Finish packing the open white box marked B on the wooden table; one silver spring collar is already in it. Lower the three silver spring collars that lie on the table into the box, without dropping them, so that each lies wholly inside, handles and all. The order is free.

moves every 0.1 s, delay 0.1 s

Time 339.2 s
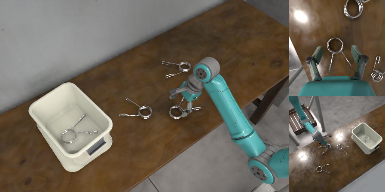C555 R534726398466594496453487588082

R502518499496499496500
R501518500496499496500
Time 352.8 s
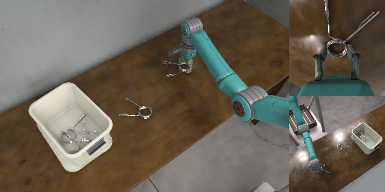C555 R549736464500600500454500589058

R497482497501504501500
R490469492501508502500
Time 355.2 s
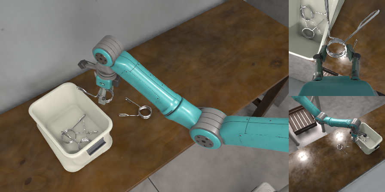C555 R461695388485599502535503593058

R469496459496511499500
R470502459495512499500
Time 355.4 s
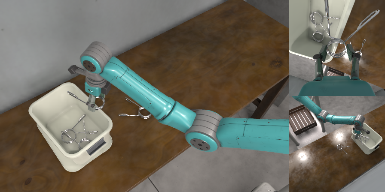C555 R454694379486599501543505590058

R472509460495513498500
R478519465494514497500
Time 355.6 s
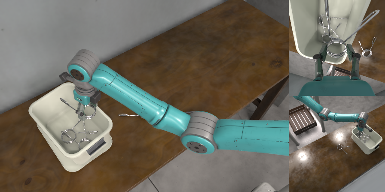C555 R446696368489599498554508584058

R483528471494515497500
R491538480494514497500
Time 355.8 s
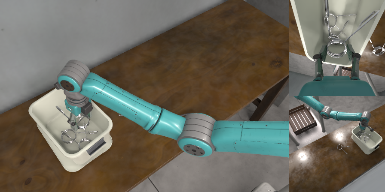C555 R442700362491599495561510579058

R497541487494512497500
R501537493495509498500
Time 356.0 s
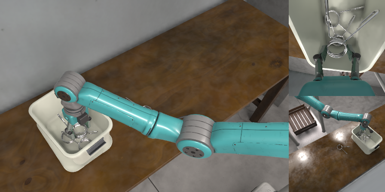C555 R440710358493599492569511571058

R502529496497506498500
R502522498498504499500
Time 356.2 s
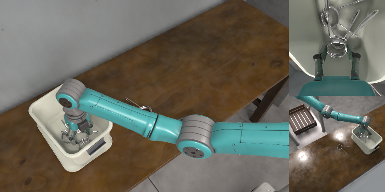C555 R440718357494599489574512567058

R502515499498503499500
R502509500
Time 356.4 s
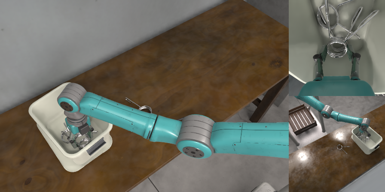C555 R440723356495599487576512564058

R501504500
hold
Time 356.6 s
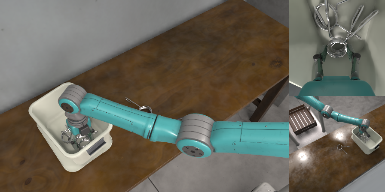C555 R440724356496599486576512564058

hold
hold
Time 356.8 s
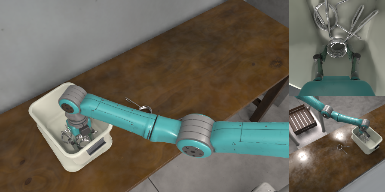C555 R440725356495599486576512564058

R502499500
R501499500500500500514
R501498500
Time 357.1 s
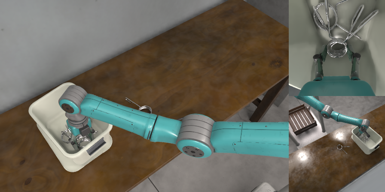C555 R441725357496599486576512564058

hold
hold
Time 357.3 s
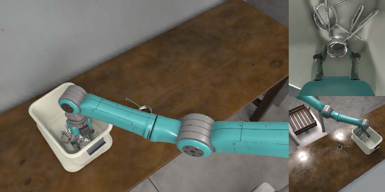C555 R440725357496599486576512564058

hold
hold
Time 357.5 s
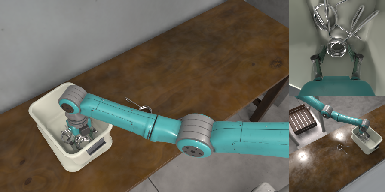C555 R440725357496599486576512564072

hold
hold
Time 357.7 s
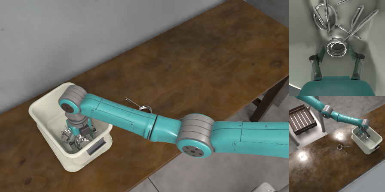C555 R441725357496599486576512564072

hold
hold
R502498500
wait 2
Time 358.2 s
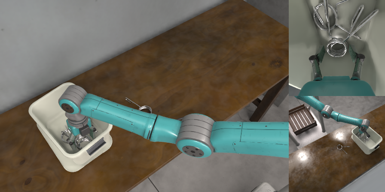C555 R441725357496599486576512564072

hold
R501491500500500501500
R502481501501499502500
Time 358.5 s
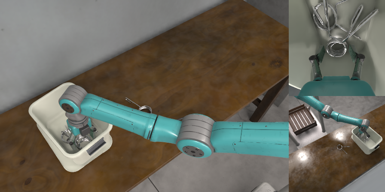C555 R441725357496599486576512564072

R504467505503497502500
R505456509504495503500
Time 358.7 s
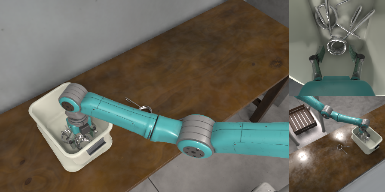C555 R441720357494599488575513565072

R508451513504495503500
R512453517504495503500
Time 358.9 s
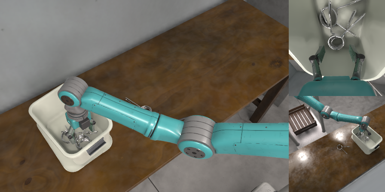C555 R442712359492599490573512567072

R516460524504494504500
R521470530504494504500
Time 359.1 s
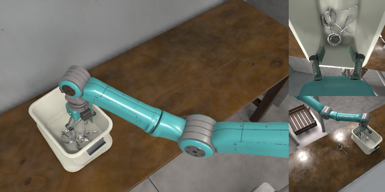C555 R445699364489599493569512571072

R527482535504494504500
R531492538504494503500
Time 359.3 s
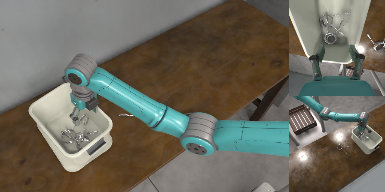C555 R448695369487599495566512574072

R534501539504494503500
R535507538504494503500
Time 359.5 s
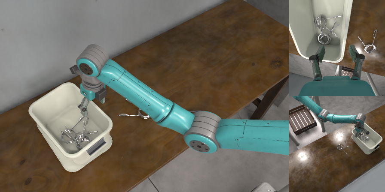C555 R455693377484599498562512577072

R537515533504494501500
R538522526503494499500
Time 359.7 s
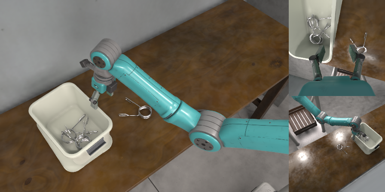C555 R462695386482598500558511580072

R538529519503494497500
R537533513503494496500
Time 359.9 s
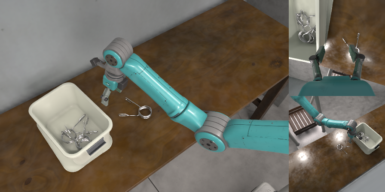C555 R470700392482598501555509583072

R537536508502494496500
R536536505501494495500
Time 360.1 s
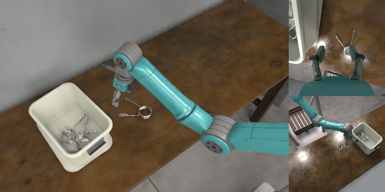C555 R479707395485599502551506586072

R535534504501495494500
R532530502501496494500
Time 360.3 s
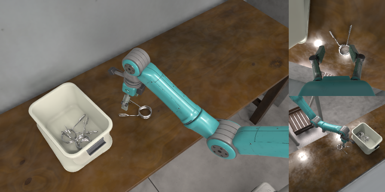C555 R486716397488599502547503588072

R526524501500496495500
R520517500500497496500
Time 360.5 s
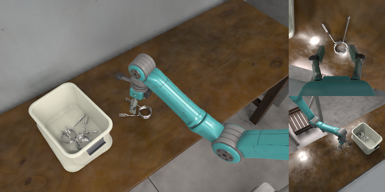C555 R495724397493600503543501590072

R514510499
R509505499500499499500
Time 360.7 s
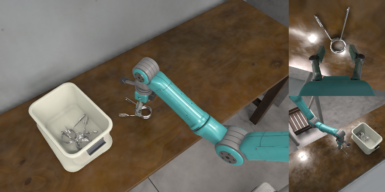C555 R498727397495600502542500591072

R504502500500499499500
hold
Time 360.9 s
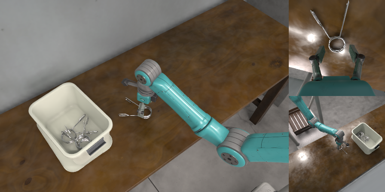C555 R500729397496600502541499591072

hold
R501498499
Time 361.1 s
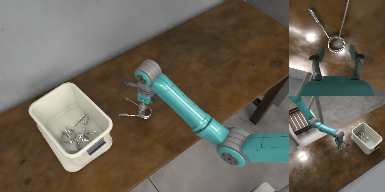C555 R500729398496600503541499591072

R501500499500500500510
R500507499499500499500
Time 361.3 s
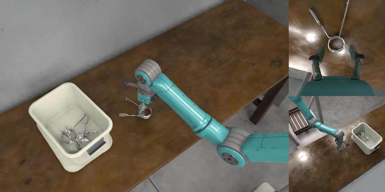C555 R500729397496600503541499591072

R500515500498500498500
R500515500499500498500
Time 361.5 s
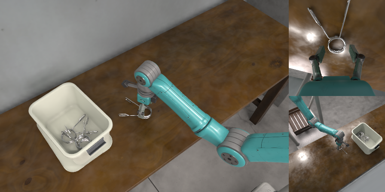C555 R500731397498600501541500591072

R500512500499500498500
R501506499
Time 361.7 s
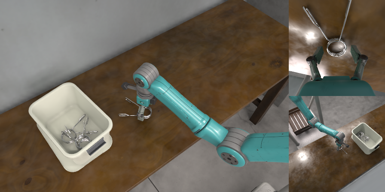C555 R500735397499600501541500591082

hold
hold
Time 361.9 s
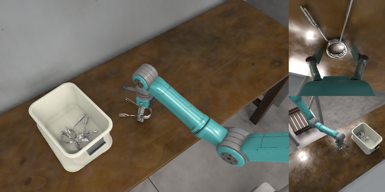C555 R500736397500600500541500591082

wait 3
R500498500500500500462
hold
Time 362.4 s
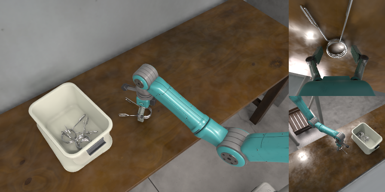C555 R500736397500600500541500591082

R501499499
hold
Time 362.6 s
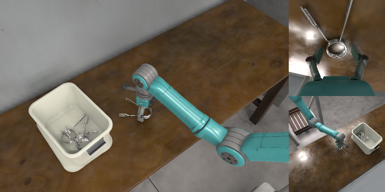C555 R500736397500600500541500591082

hold
hold
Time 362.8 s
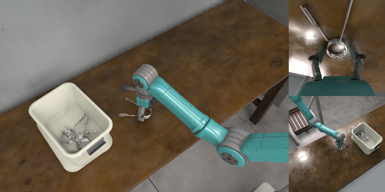C555 R500736397500600500541500591065

hold
hold
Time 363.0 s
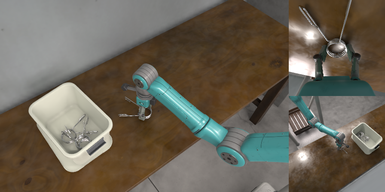C555 R500736397500600500541500591057

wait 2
R499492500501502501500
R497483500501503503500
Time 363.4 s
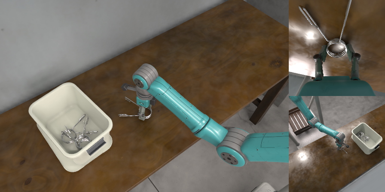C555 R500736397500600500541500591057

R491470499502506506500
R484460498502509508500
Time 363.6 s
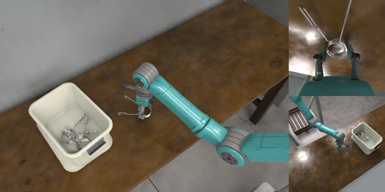C555 R499733397498600501543500590057

R476456496502510508500
R470458494501510508500
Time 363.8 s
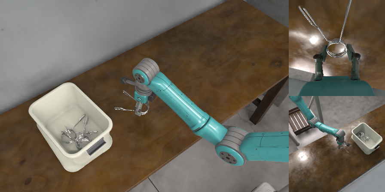C555 R496725397492600503549501587057

R468460491501510507500
R466461489500510506500
